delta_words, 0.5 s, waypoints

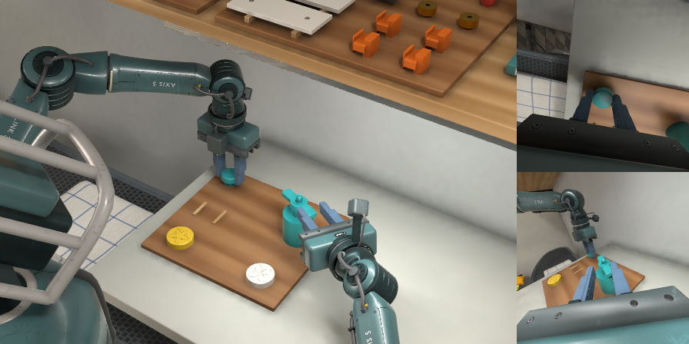R 78 888 983, -33 17 93, 94 -1 34, 29. L -68 974 1195, 0 100 0, 82 0 -57, 34. Base. Camera 1007, -1 63 78, 100 1 0

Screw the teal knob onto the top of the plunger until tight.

R right 0 L right 16 up 30 near 19 ccw 16 close 34
